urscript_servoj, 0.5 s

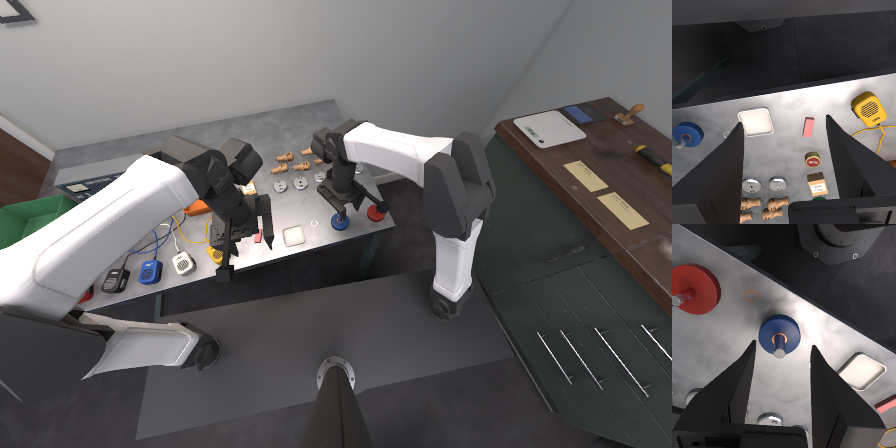R joints 32 25 86 67 89 0, 351 -114 119, 1 4 -100, -53 85 3, 50. L joints 35 -1 99 79 91 37, 245 143 203, 4 -1 -100, -4 100 -1, 75. Camera 18 -11 688, 47 -8 -88, -17 -98 0
servoj([0.5557, 0.4414, 1.5076, 1.1650, 1.5456, -0.0004]) # right
rq_move(85) # right
servoj([0.6072, -0.0169, 1.7307, 1.3864, 1.5855, 0.6437]) # left
rq_move(0) # left

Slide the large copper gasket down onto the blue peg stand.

halt
